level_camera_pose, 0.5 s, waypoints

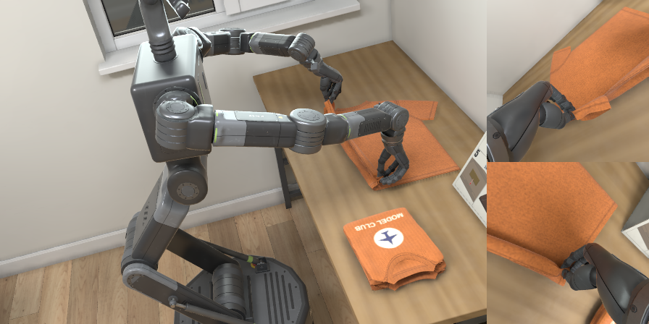R 211 1140 1368, -61 79 -11, 77 62 14, 0, tips 18 49 121, 24 60 126, 4 53 124, -12 51 122, -28 52 109. L 105 1046 1704, -17 98 -2, -97 -17 -17, 0, tips 15 -40 125, 22 -50 126, 8 -50 126, -12 -47 122, -28 -49 109. Base. Camera 1174, -11 59 80, 98 19 0
R553785592439579489577562514000t500500500i500500500m500500500r500500500l500500500 L526762676483598498403483483000t500500500i500500500m500500500r500500500l500500500 B500500500

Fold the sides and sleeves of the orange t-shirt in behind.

Rt501524486i495478491m501493496 L533765677478597496404477483000t505464481i496522489m498511494r500499500l500499500
